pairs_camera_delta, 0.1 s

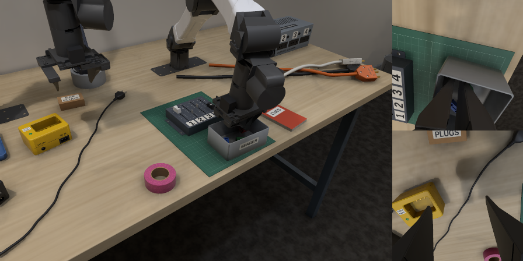R -289 -115 722, -3 80 60, 82 -32 47, 75. L 124 -13 752, -10 72 68, 58 60 -55, 9. Camera 464, 3 -80 -60

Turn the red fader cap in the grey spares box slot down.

R: position x=+0 y=+0 z=+0 | L: position x=-8 y=-8 z=-6 rotation rx=-2.4 ry=+4.3 rz=-4.9
